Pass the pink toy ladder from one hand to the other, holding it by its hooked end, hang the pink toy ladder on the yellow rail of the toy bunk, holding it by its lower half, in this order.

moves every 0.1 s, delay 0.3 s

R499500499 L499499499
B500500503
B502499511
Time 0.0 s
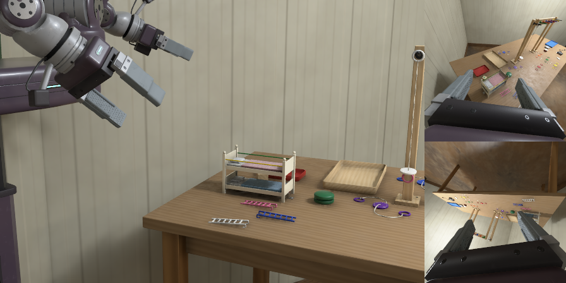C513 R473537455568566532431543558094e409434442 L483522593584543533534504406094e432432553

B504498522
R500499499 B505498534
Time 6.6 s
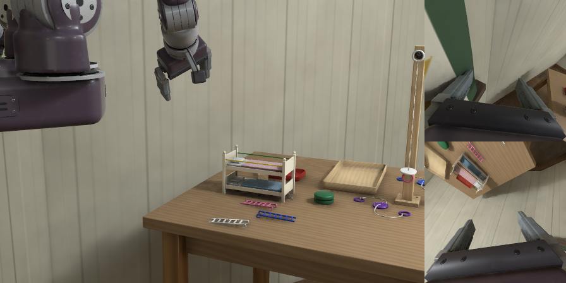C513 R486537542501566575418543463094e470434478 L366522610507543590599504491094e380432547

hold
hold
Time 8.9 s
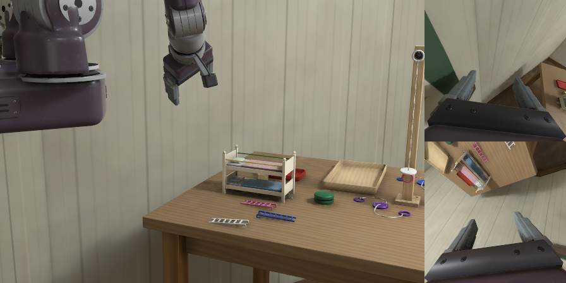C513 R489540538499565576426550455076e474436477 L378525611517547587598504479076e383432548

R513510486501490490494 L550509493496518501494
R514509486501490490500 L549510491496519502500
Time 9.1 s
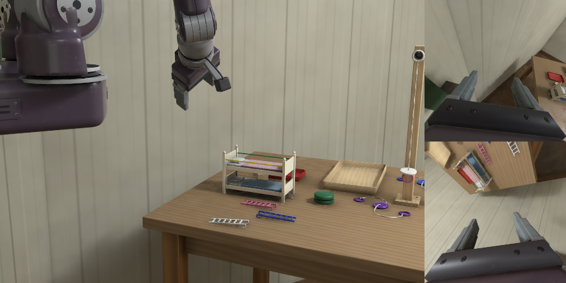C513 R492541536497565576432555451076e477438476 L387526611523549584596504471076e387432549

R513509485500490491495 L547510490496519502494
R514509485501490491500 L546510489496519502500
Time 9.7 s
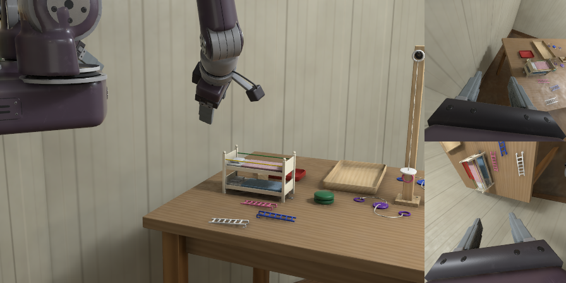C513 R502548527492564577462569439053e488445472 L422534606553559561574503433053e396433554

R513509486500490491500 L539510482498518503500
R513509486501490490500 L538511480498518503500
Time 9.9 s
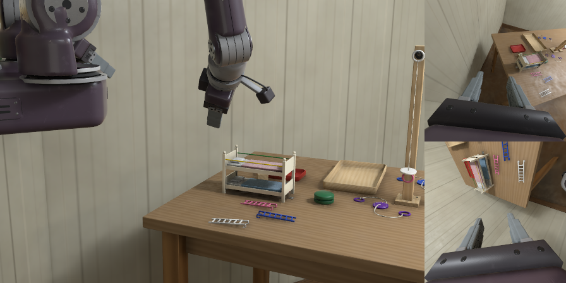C513 R505550524491563577473573437048e491447470 L431536603559562552564504423048e399434555

R513509486501490490500 L537510479498519503500
R513509486501490490500 L537511477499519504500
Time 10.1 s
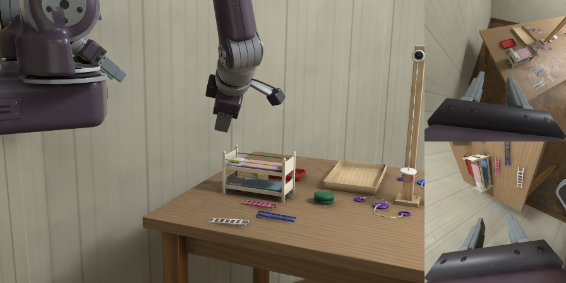C513 R508552521489564576483574435048e494449468 L440539600564565542552504415048e403435557

R513509485501489490500 L537512476499518504500
R513509485501489491500 L536512474499518504500
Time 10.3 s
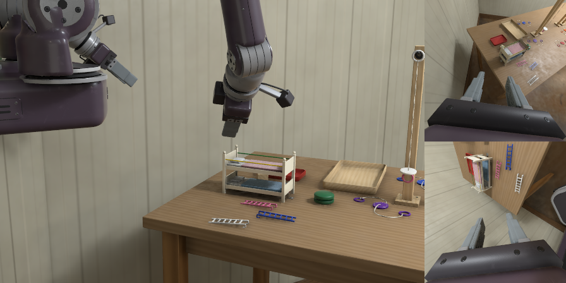C513 R511554518487564576494576435048e497451466 L449542596567567532540504409048e406436559

R513509486500490491500 L535512473500519504500
R513509486500490490500 L534512471500519504500
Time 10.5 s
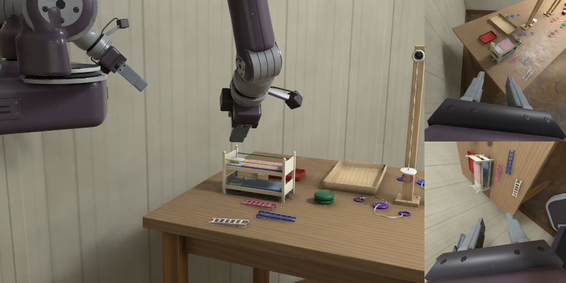C513 R514556515486564576505577436048e500454464 L457544592568570522527504404048e411437560

R512509486501490491500 L532512471500518504500
R510508488501491492500 L527511474501515503500
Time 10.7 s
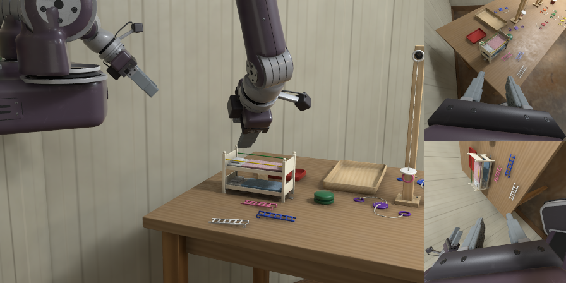C513 R517559512484564575516577438048e502456462 L466547586568572512514504401048e416438561

R508505491500494493500 L519508479501511502500
R504502494500497496500 L510503488
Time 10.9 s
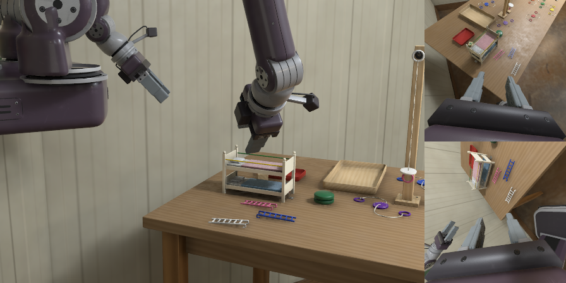C513 R520561509483565574527575440048e504458461 L473550580566575503499505400048e422440562

L502500496
hold
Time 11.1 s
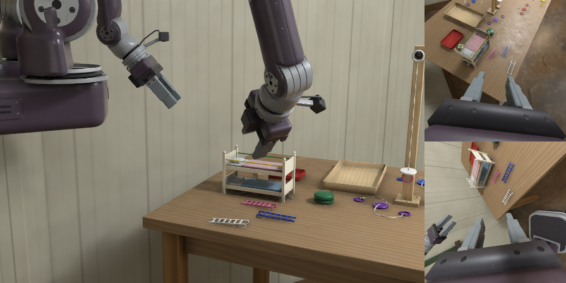C513 R523563507482565573534574442048e506461459 L479553575564576497489505401048e427442561

hold
hold
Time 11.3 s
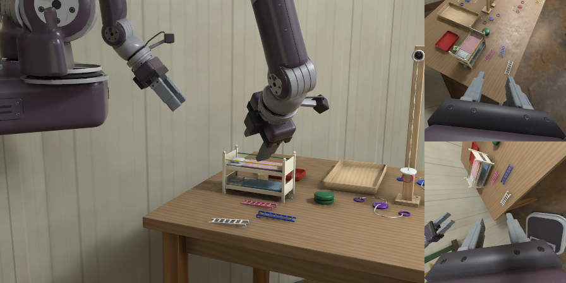C513 R524563506482566573537573443048e507461458 L481553573564577496486506401048e430443561

hold
hold
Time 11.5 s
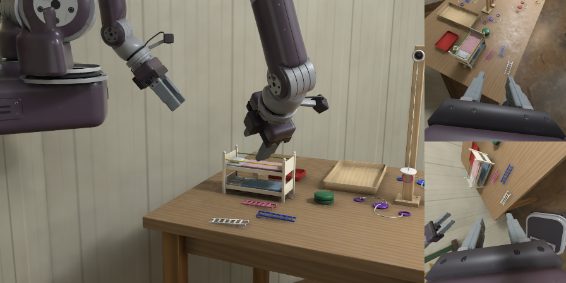C513 R523563506482566573537573443048e507461458 L481553573564577495486505401048e430443561

hold
hold
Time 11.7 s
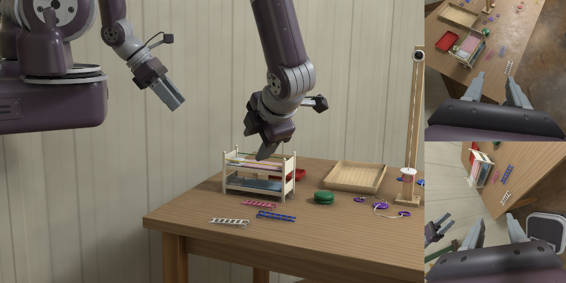C513 R523563506482566573537573443048e507461458 L481553573564577495486505401048e430443561

B500500503
B502499512
B504498524
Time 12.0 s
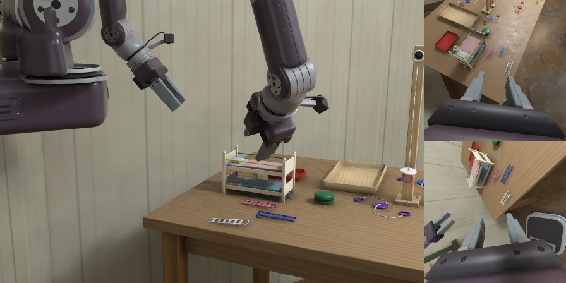C513 R523563506482566573537573443048e507461458 L481553573564577495486505401048e430443561

R499499500 B506498536
B507497547
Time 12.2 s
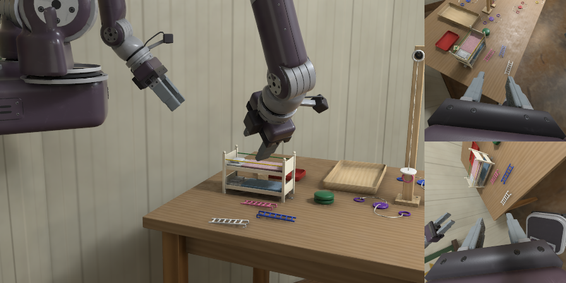C513 R523563507482566573537573443048e507461458 L480553574564577496487505401048e429443561

B509496557
B510496565
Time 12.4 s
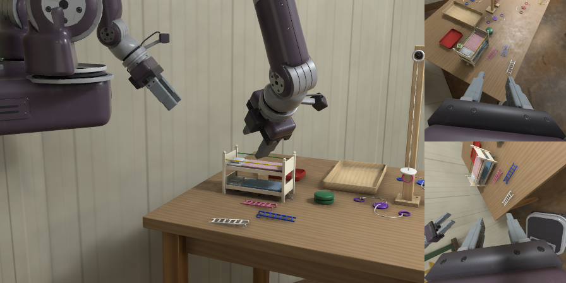C513 R523563512478566572540573445048e509461462 L477553576564577499492505401048e428443562

B511496571
B512496574
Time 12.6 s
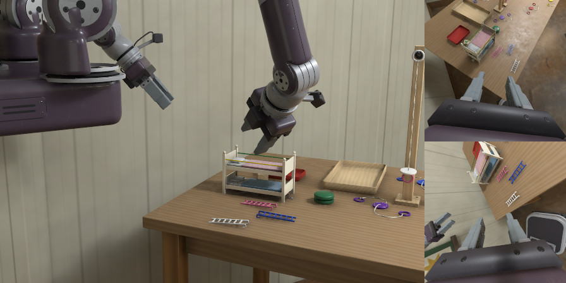C513 R523563521473566570544573448048e511461469 L472553582564577504499505400048e424443563

B512495575
B512495575
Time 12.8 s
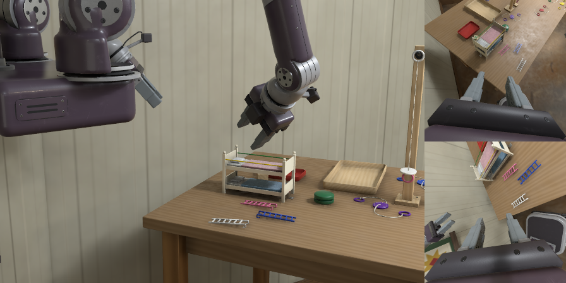C513 R521563532466566567549573453048e515461479 L464553587563577510510505401048e419443564

B511496571
B510496566
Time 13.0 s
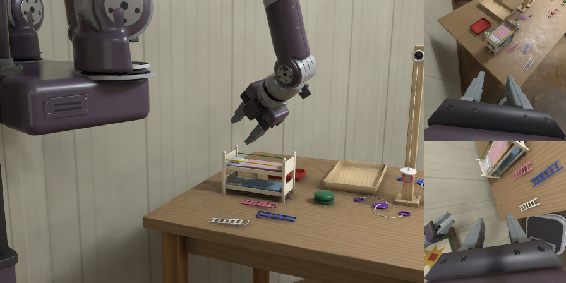C513 R517563545458566563554573459048e517461491 L454553593562577517521505402048e412443564

B509496559
B508497548
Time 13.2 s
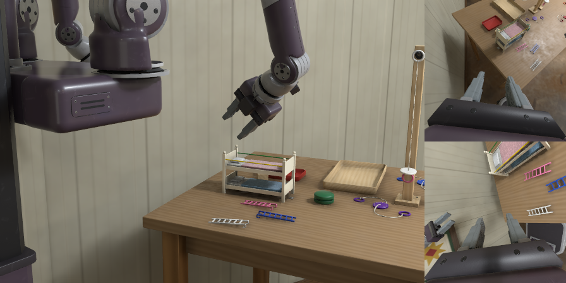C513 R512563556451566557558573465048e519461503 L445553597560577524532505405048e406443564

R500499499 B506498538
B504499526
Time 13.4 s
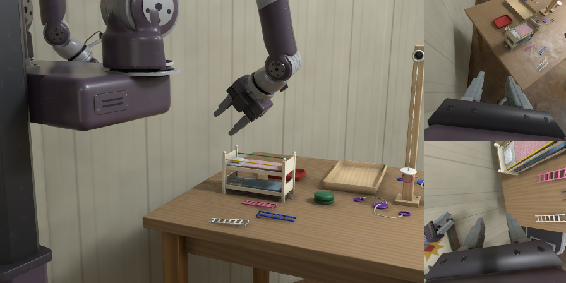C513 R507563566446566552562573471048e519461514 L436553600557577530541505409048e400443563

B502499513
hold
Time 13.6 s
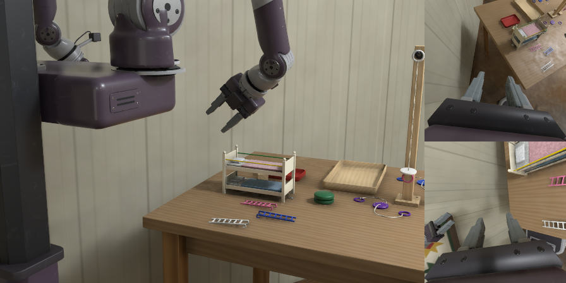C513 R504563571443566549563573475048e518461523 L430553602555577533546505411048e396443562

hold
hold
